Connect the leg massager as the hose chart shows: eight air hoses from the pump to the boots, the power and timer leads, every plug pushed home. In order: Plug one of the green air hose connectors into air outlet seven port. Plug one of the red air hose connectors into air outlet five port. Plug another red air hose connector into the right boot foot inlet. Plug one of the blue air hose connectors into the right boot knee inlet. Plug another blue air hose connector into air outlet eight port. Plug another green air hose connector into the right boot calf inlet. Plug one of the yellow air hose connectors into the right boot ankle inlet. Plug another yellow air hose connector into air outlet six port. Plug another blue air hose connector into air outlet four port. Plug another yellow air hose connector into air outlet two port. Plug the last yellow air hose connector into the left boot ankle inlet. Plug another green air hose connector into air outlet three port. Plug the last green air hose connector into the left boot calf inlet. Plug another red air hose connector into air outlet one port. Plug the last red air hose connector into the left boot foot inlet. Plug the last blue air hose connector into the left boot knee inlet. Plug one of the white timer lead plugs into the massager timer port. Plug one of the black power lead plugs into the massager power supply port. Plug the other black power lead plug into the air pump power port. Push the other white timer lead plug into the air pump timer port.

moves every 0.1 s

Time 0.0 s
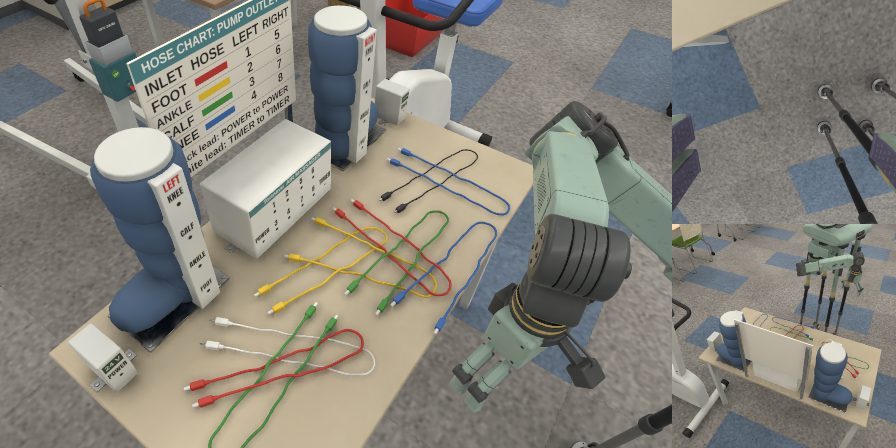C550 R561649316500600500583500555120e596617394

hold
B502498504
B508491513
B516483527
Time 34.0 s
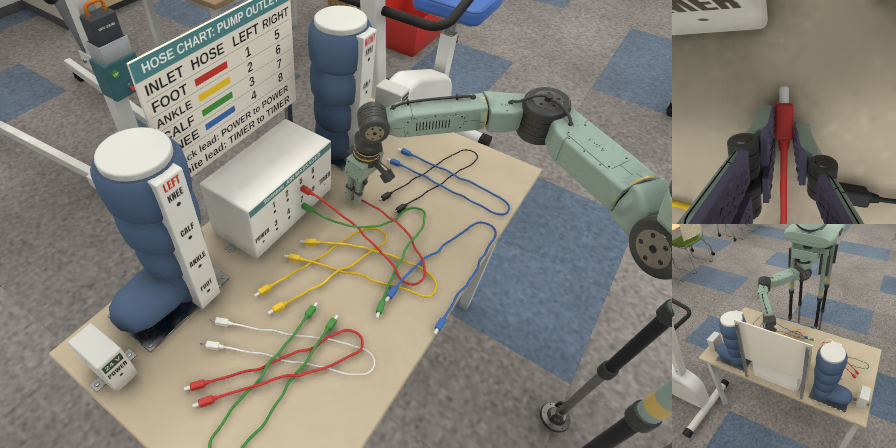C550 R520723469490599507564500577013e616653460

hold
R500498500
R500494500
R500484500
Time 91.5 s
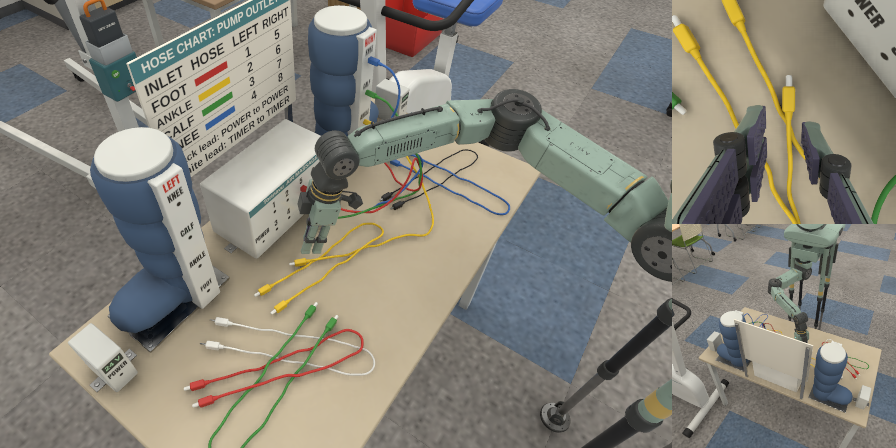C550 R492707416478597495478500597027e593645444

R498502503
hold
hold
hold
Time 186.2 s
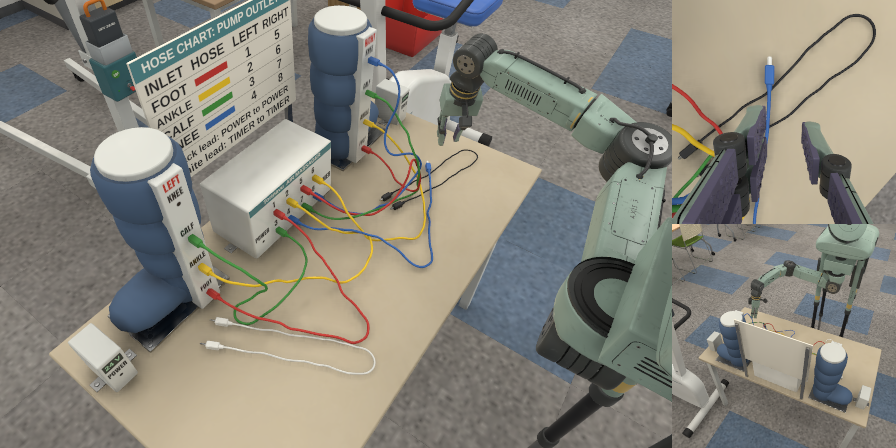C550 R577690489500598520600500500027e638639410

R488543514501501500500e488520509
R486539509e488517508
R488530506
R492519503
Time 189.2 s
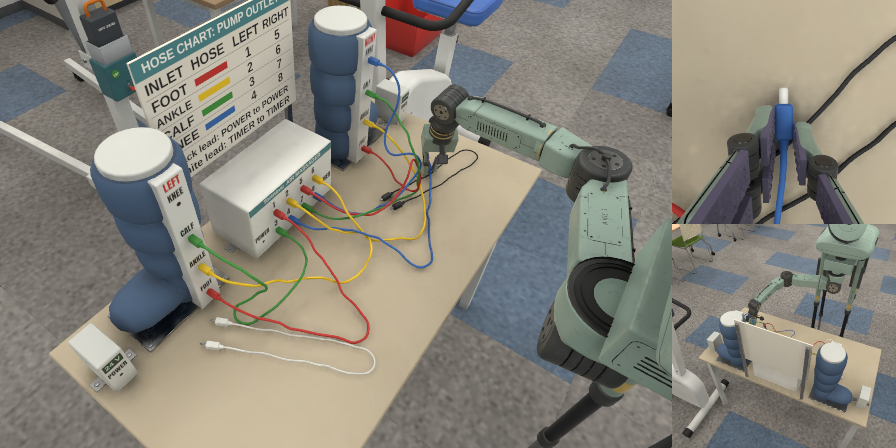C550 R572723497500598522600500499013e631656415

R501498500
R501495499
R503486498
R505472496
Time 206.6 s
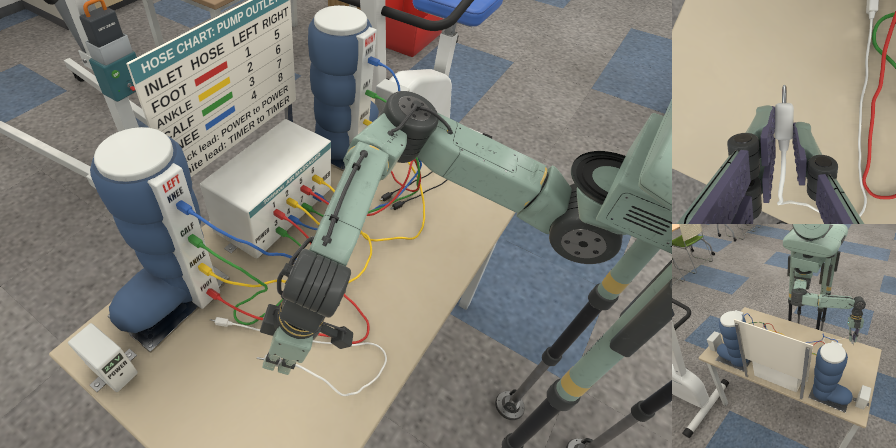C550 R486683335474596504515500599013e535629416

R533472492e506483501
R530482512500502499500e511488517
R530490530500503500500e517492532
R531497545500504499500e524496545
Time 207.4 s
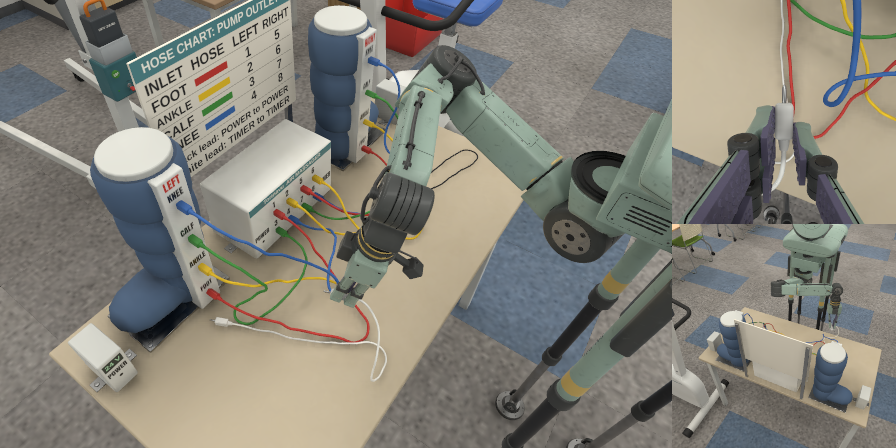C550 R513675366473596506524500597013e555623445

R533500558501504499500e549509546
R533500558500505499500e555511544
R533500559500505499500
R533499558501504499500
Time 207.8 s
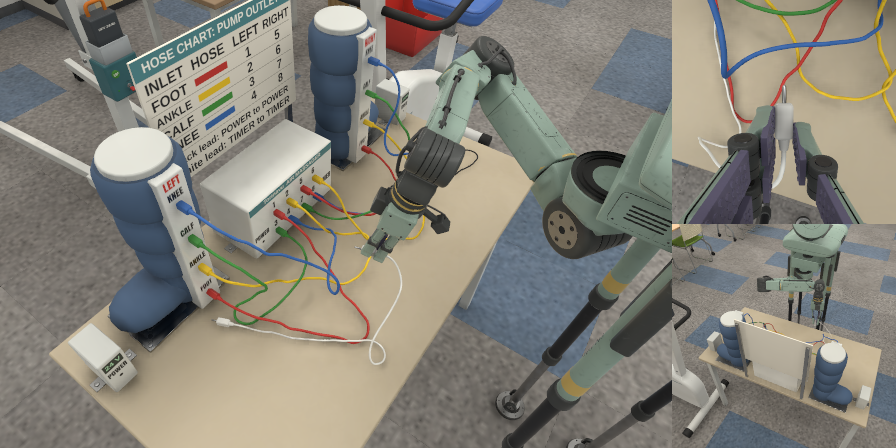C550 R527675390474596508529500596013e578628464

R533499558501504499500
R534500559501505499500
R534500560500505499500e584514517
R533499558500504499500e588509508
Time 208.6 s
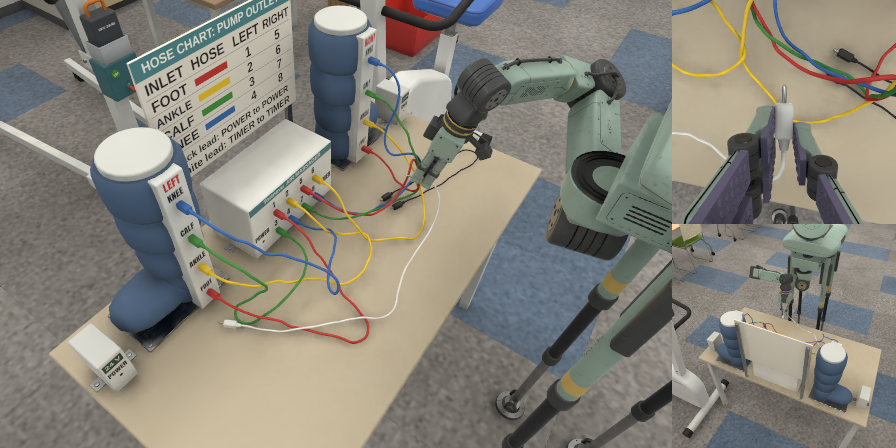C550 R555675439475596511541501591013e644644472

R533500557501505500500e562509475
R533500557501504500500e551509474
R534499558501504500500e541514476
R533499558501504500500e531518481
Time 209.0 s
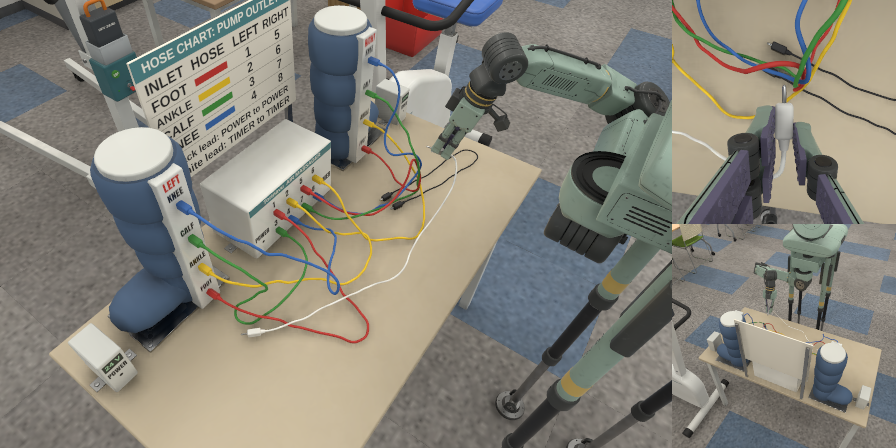C550 R570675463475596513546500589013e666650461

R533499559501505499500e531501478
R533499558500505500500e525493479
R533499558501504500500e519500484
R532500559501504500500e509506492
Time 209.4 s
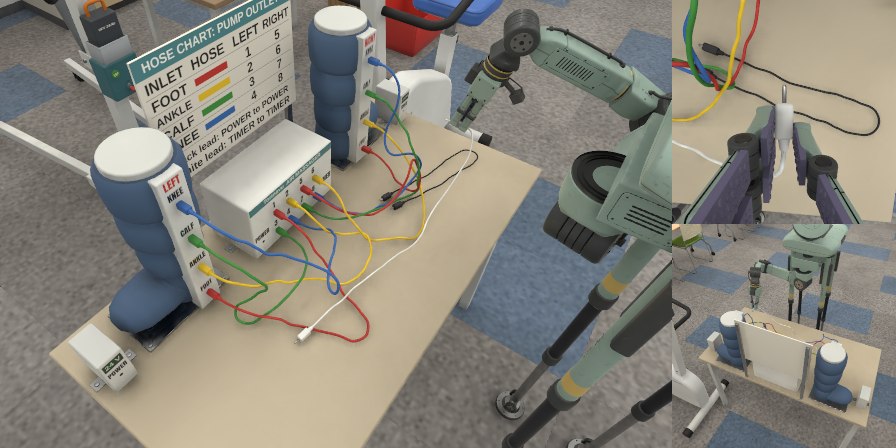C550 R584674487476596514551500586013e677651453

R531502560501504500500e506506495
R526506561501505500500e499505502
R520513565501505500500e490506509
R508522564501504500500e483507515
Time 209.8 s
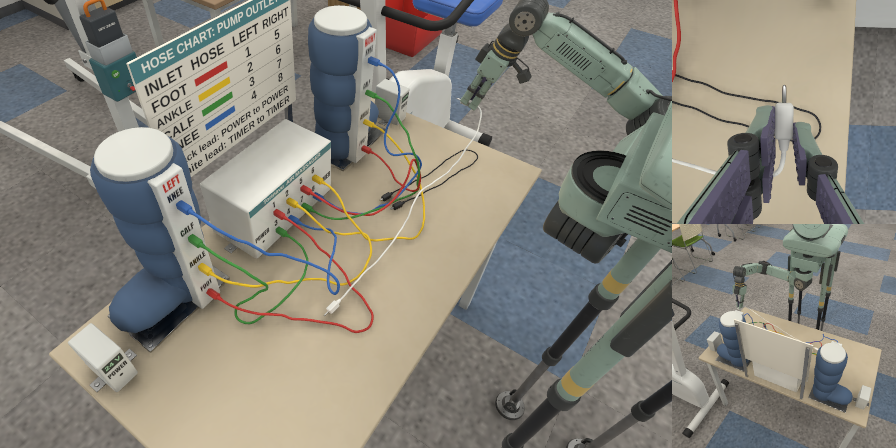C550 R594678513476596515557501582013e676653454

R497530560e479509519
R485535551502502500500
R475538539
R469539530
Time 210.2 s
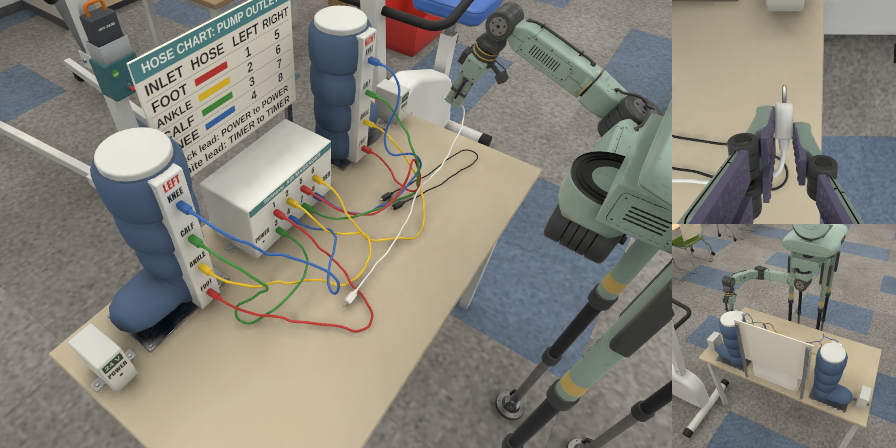C550 R588692533477596516558500581013e666658462

R466539525
R465539523
R466538522
R471532518
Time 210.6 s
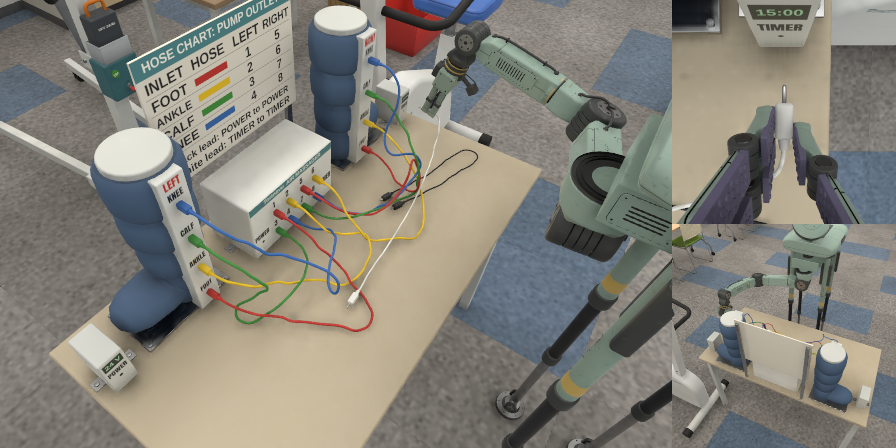C550 R575708543477596517558500581013e653665469

R476526514
R483517509
R490509505
R495504502
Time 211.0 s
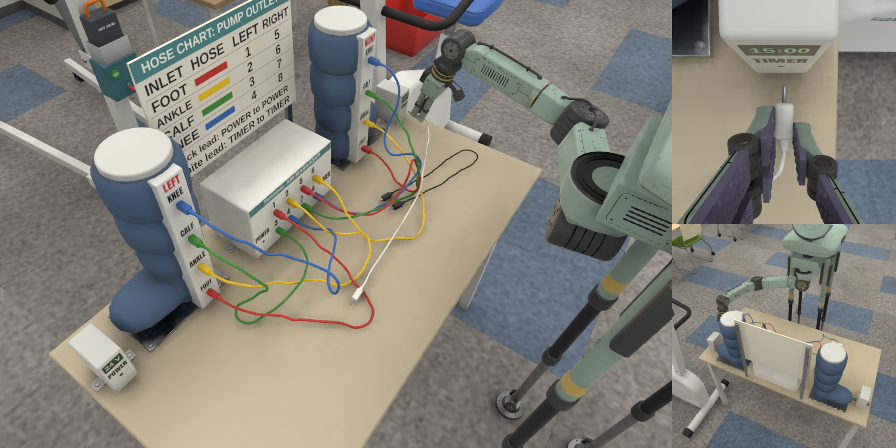C550 R570714547477596517559500581013e645668471

R497502500500500500500
hold
hold
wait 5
R499501500
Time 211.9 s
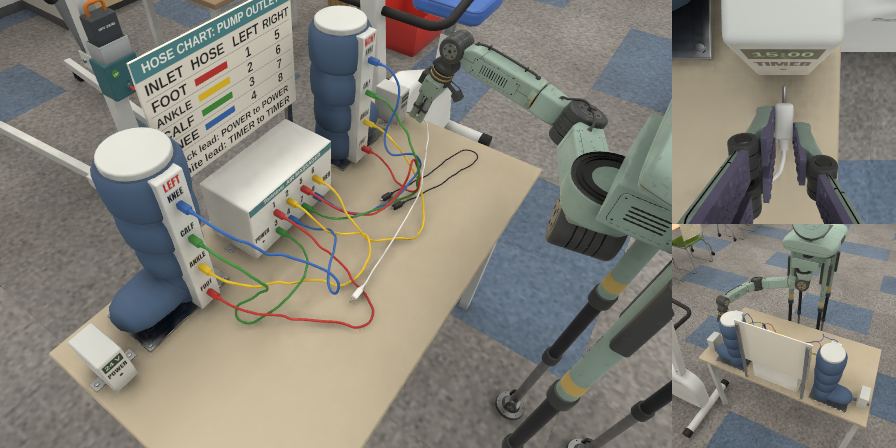C550 R569714547477596517559500581013e645669471

R498501500
R495500502
R493500505
R491500507
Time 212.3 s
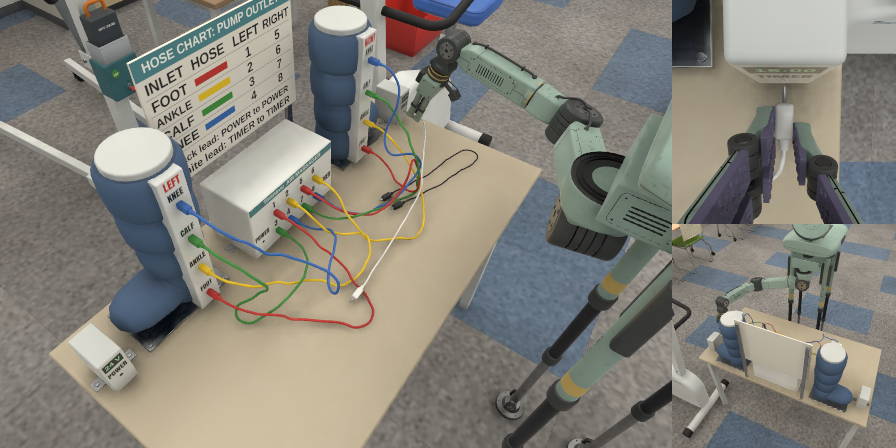C550 R567715548477596517559500581013e643668472

R489500507
R490500507500500500500
R490500507
R492500505
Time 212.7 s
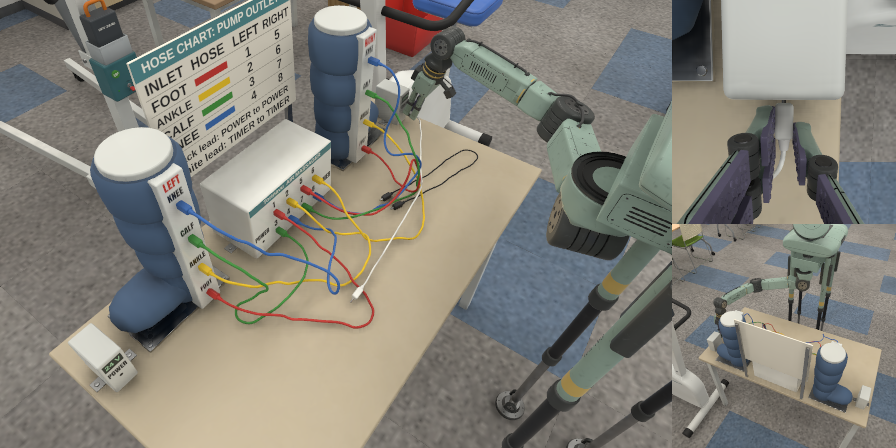C550 R564714550478596515558500581013e638667473

R493501505
hold
hold
R497501501
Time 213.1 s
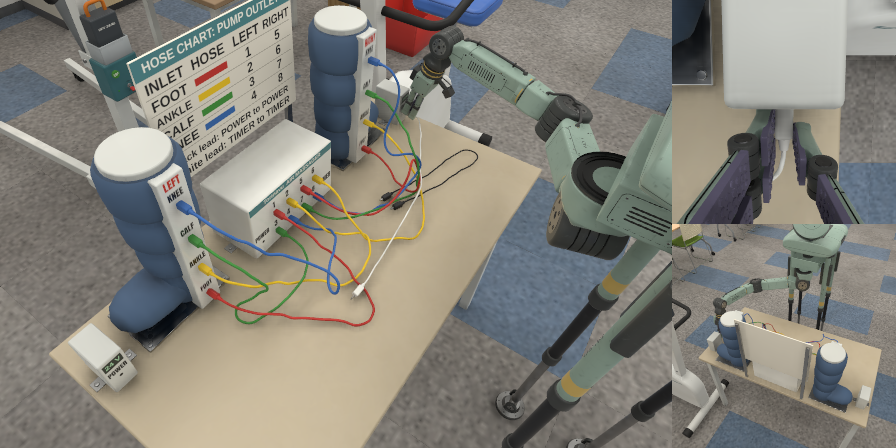C550 R564714550478596516559500581013e637667474

R499501500
R500500500
R501500499
hold
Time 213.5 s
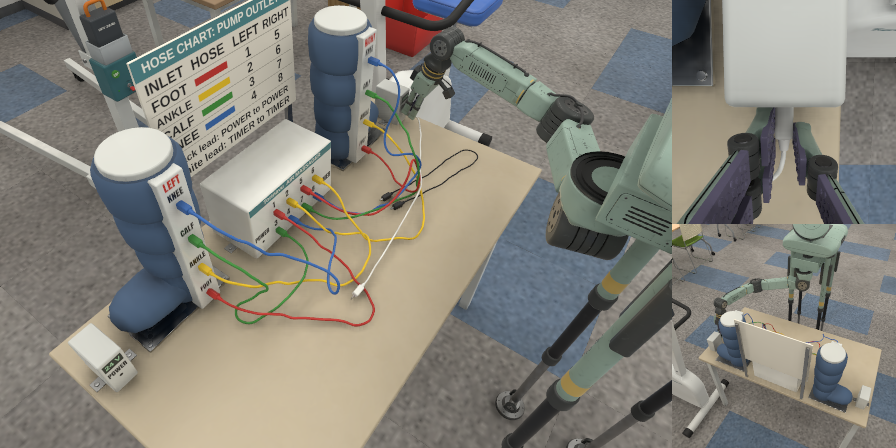C550 R564715550477596517559500581013e638668473

hold
R501500499500499500510
R501500499500499500507
hold
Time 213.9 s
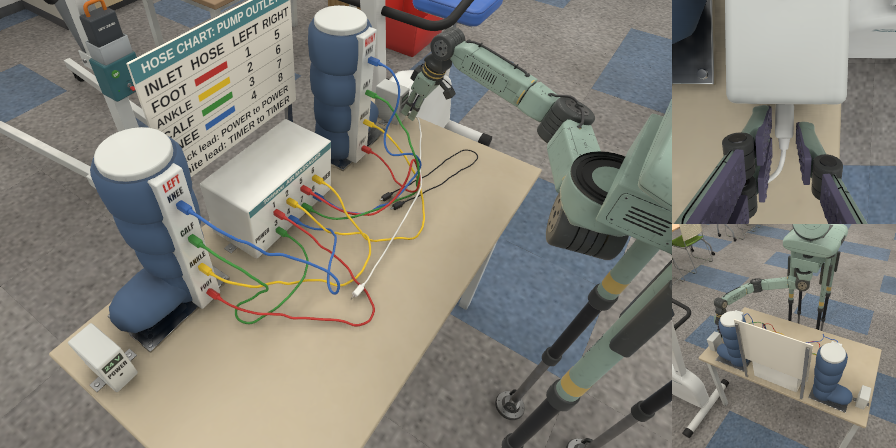C550 R564715550477596517558500581020e638668473

hold
hold
R501497499
R503492498
R508480494e510488499
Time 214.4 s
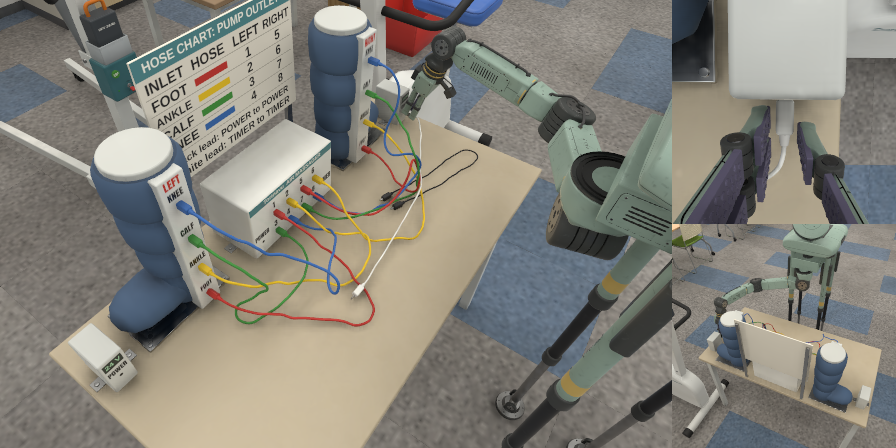C550 R564713550477596517558500581020e639668473

R514469490499501499500e515484497
R524461483498502498500e522481495
R531461477497502497500e527483492
R539468471496503495500e533483488
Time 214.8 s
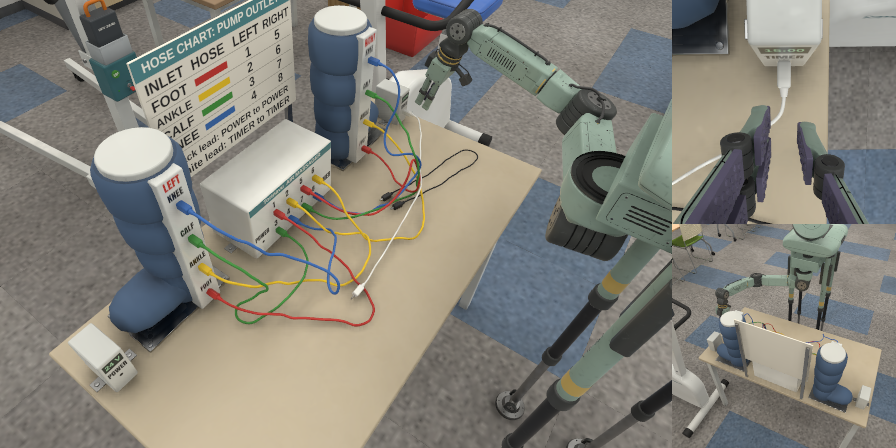C550 R574698543480597516560500580020e648660471

R544481468494504493500e532488486
R548493465493505492500e533493484
R547500465492505492500e531496483
R545505466492506492500e530490482
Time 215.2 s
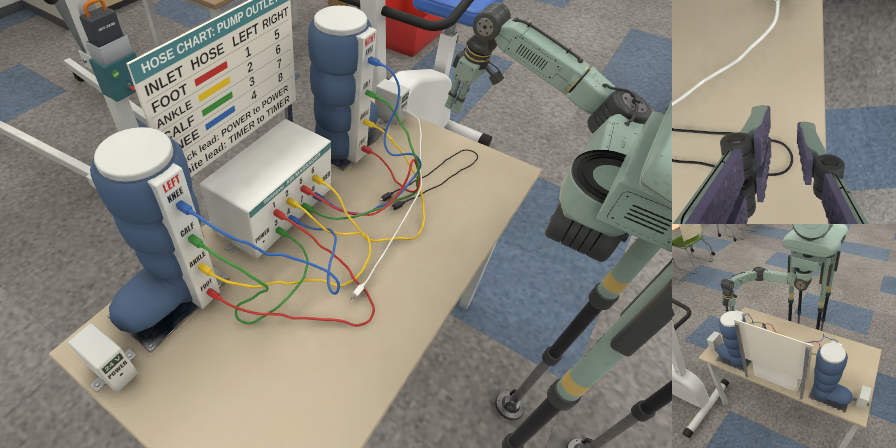C550 R593694528490599509565499576020e663657464

R540508470492505492500e527483482
R531516477494504494500
R522524484495503496500
R512531491
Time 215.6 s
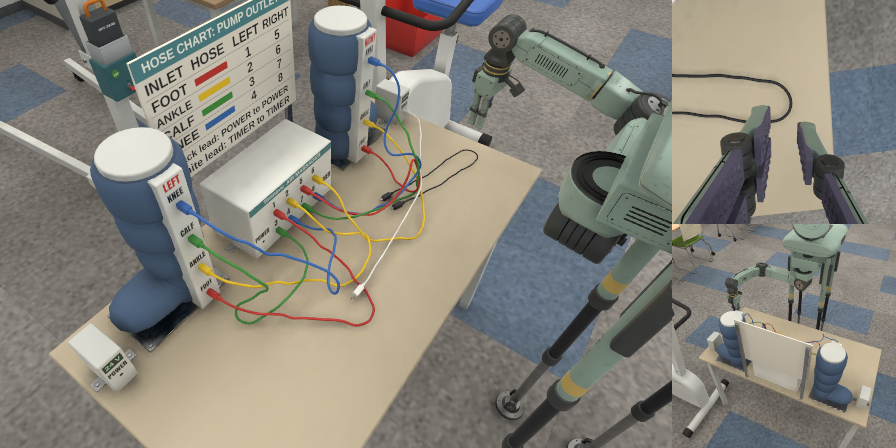C550 R606700518499600502570500572020e672655457

R505530496
R501521499
R500512500
R500505500500500499500e500498500
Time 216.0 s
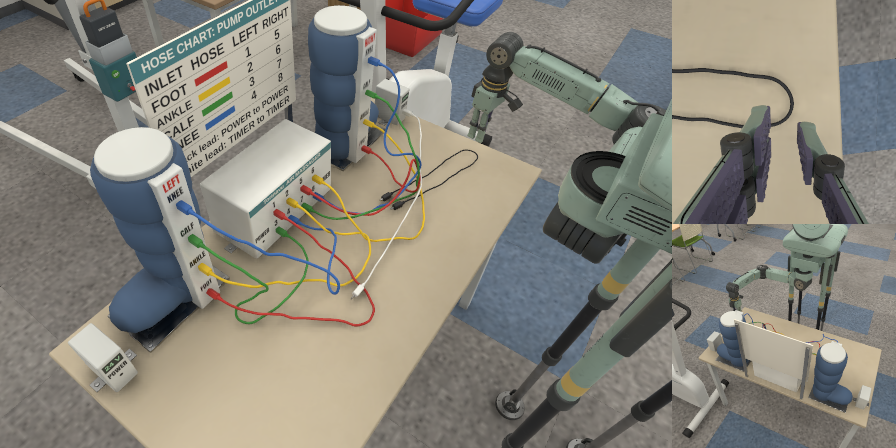C550 R607709518500600500570500572020e673660456

hold
hold
hold
R502501502500503500500
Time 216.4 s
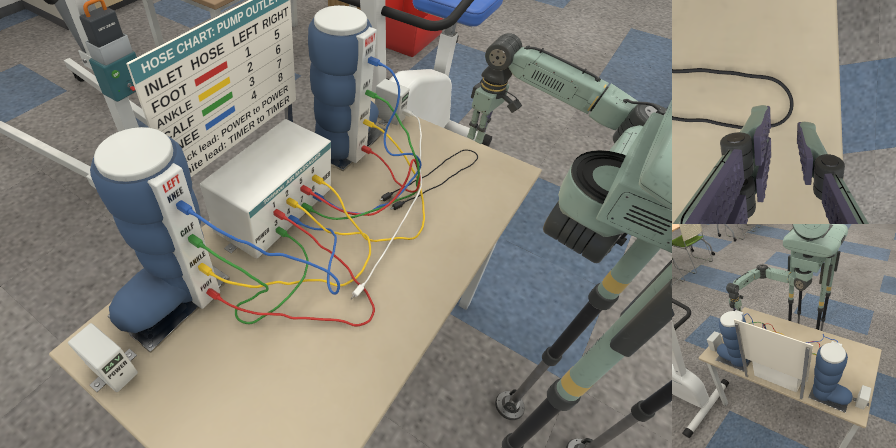C550 R607710518500600500570500571020e673659457

R503504504500506500500
R503510504500505501500
R501517502500503501500
R501522501
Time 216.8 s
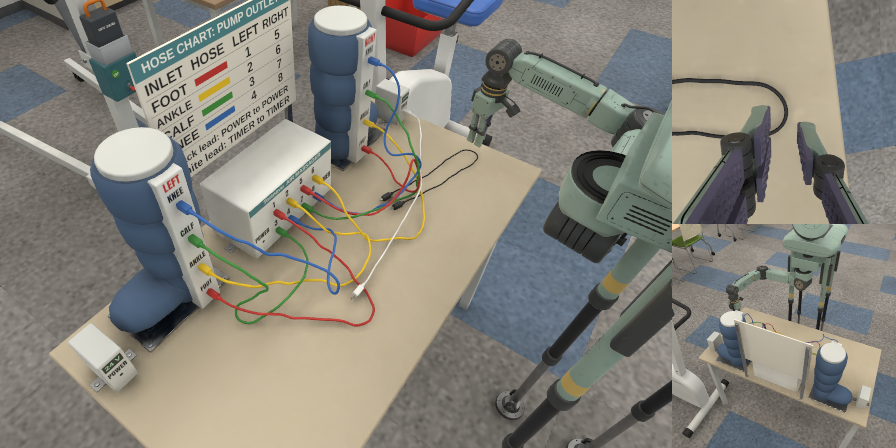C550 R608715519499600500575500567020e673662456

R500525500
R500523500
R500520500e499507500
R500512500
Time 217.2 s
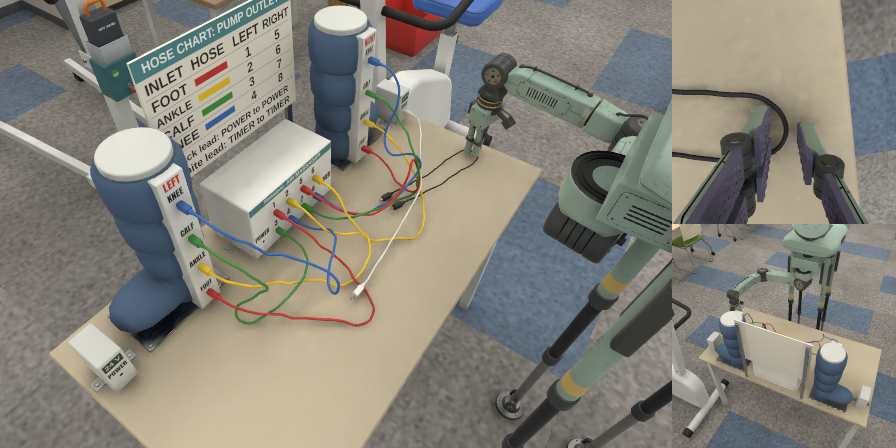C550 R608724519500600500575500567020e673667456

R500506500
hold
hold
R500499500500500500512
R500496500
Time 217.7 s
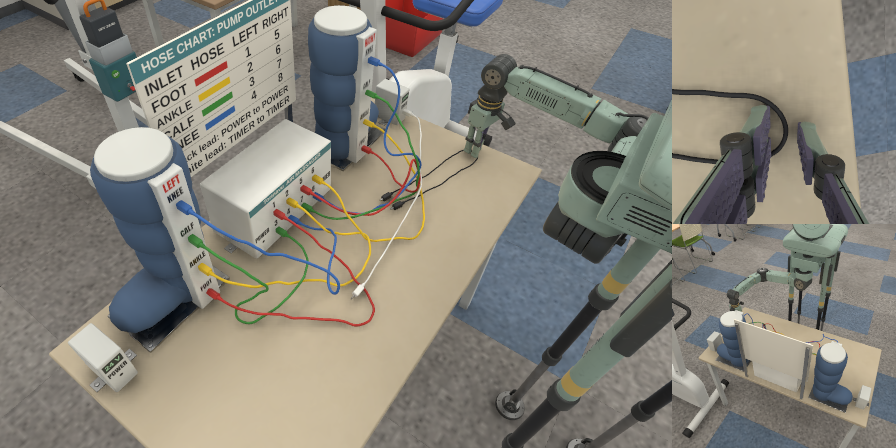C550 R608724519500600500575500567023e673667456

R498496499
R497498499
R497502499
R498504499
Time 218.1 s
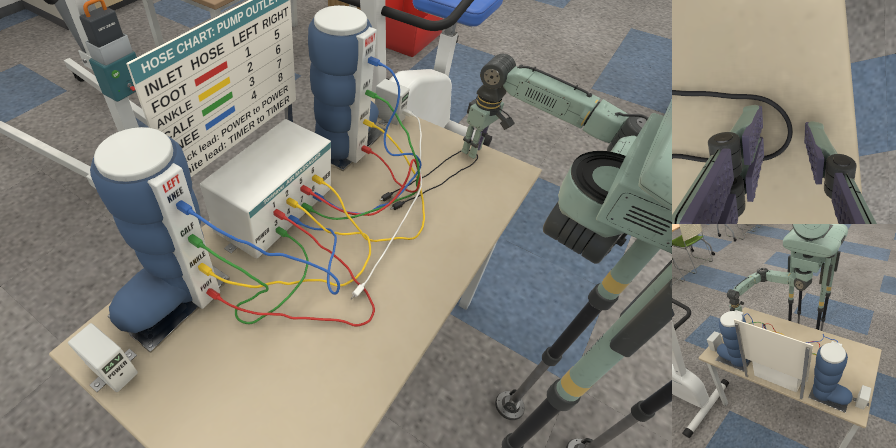C550 R607724519499600500575500567032e673667456

R500504500
R500503500
hold
hold
hold
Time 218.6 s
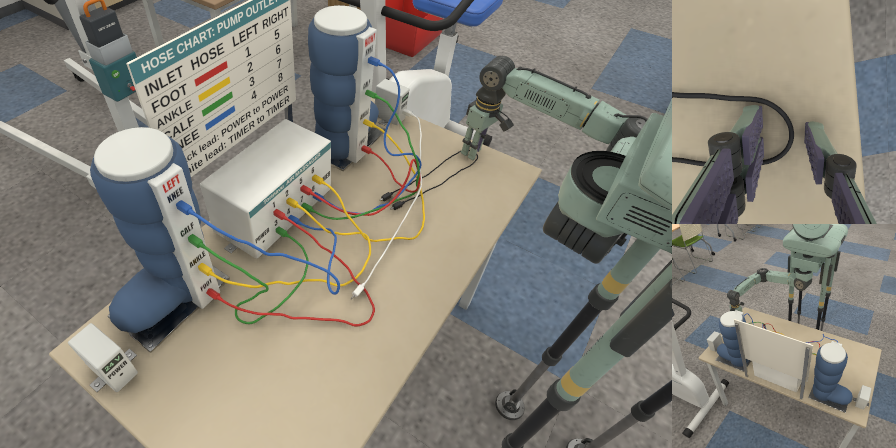C550 R607725518499600500575500567032e673668456

R500500500500500499468
hold
hold
hold
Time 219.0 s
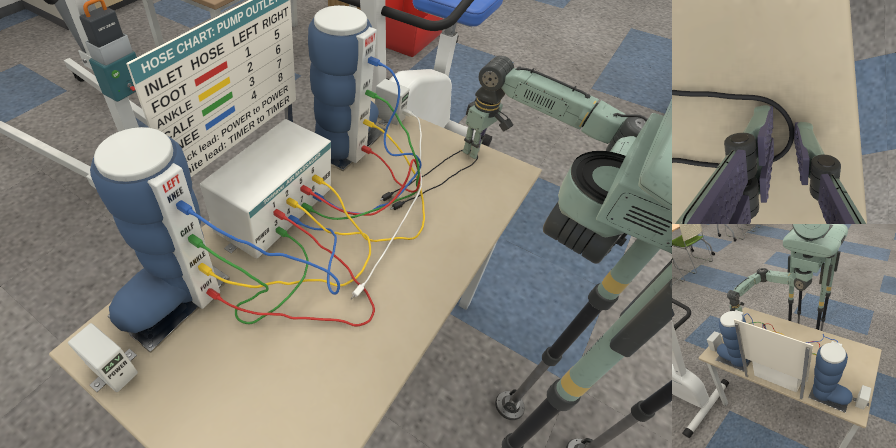C550 R607725518500600500575500567012e672668456

hold
hold
hold
hold
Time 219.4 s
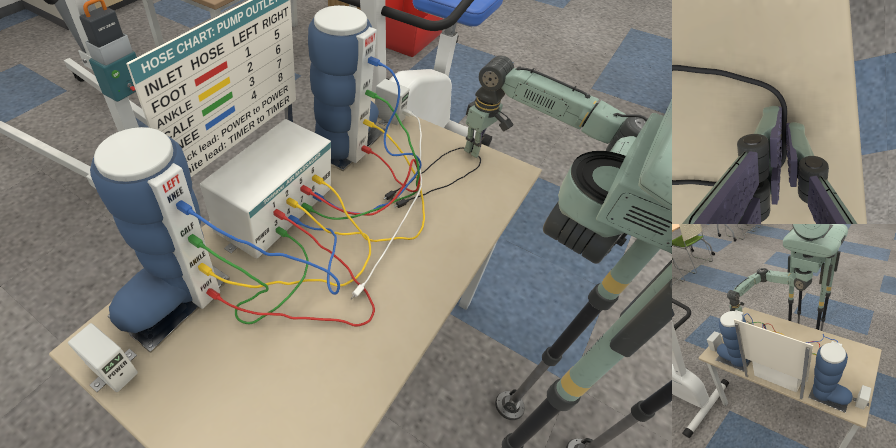C550 R607725518500600500575500567003e672668456

hold
hold
R501500501
R503499502
R508495506
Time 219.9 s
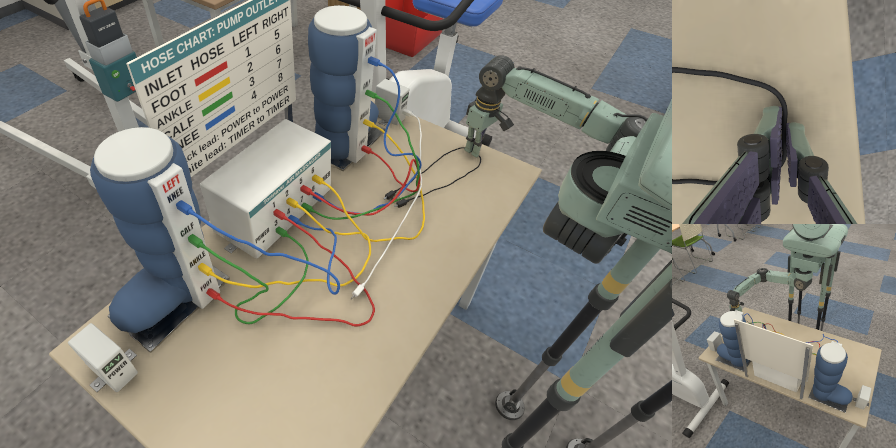C550 R608725519500600500575500567003e672667456

R516490512
R525485519e504490498
R533482524e504485499
R538478527e502484500
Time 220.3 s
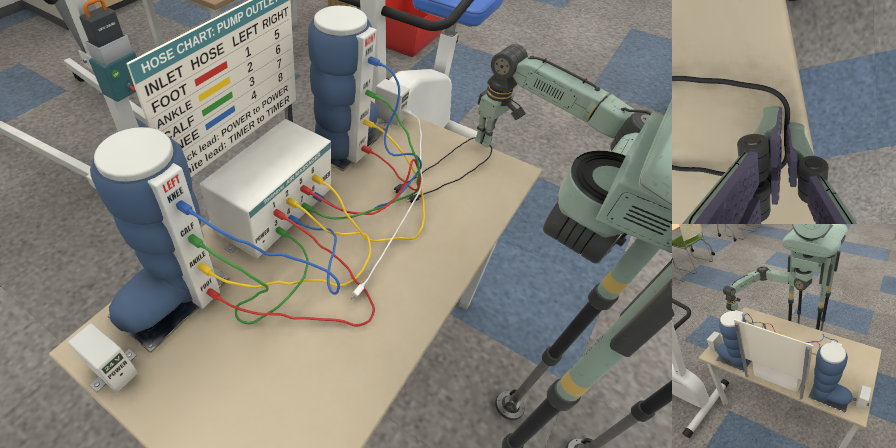C550 R617719526500600500574500567003e674663456

R538476527e500485501
R534471522e500484501
R528466515e501482500
R521459506503500499500e505477497
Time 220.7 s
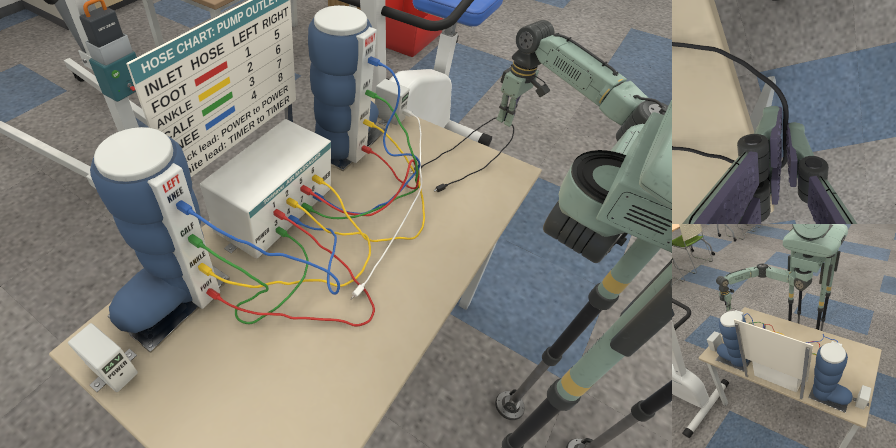C550 R632707535500600500575500567003e674657456

R517451500506500499500e511475490
R515448496509500499500e516475484
R513448494511500498500e517477481
R511449494512500498500e515477482
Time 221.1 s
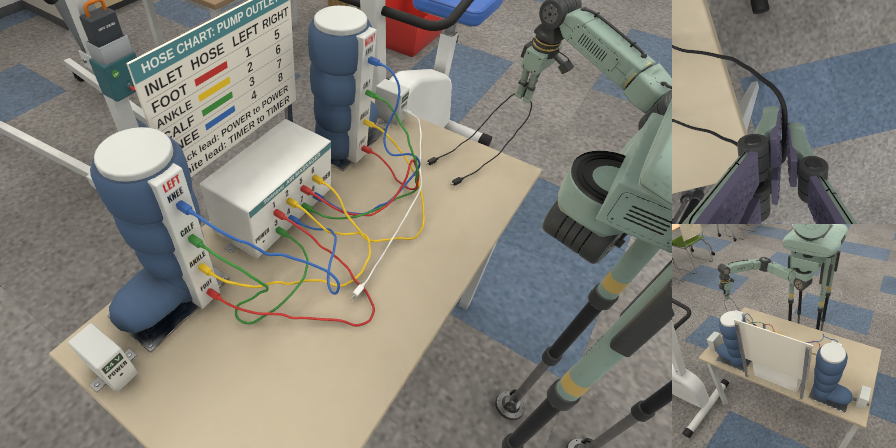C550 R638685534502599513574490566003e680646450

R508452493512500498500e514480481
R504452491512500498500e512480482
R500450489512500498500e510479482
R498447488513500498500e508478483
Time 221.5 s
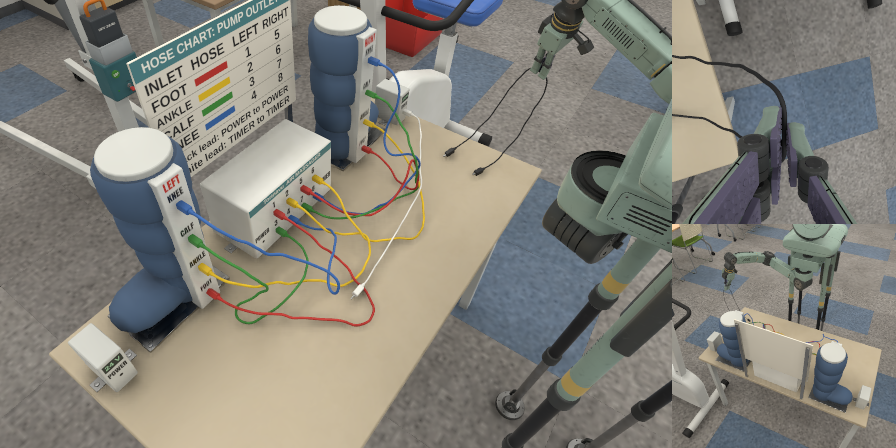C550 R640664530505595530574476563003e685637442

R497446488513500498500e507480483
R496447488513500498500e505479484
R496447488513500498500e504479484
R497454489512500498500e503482486
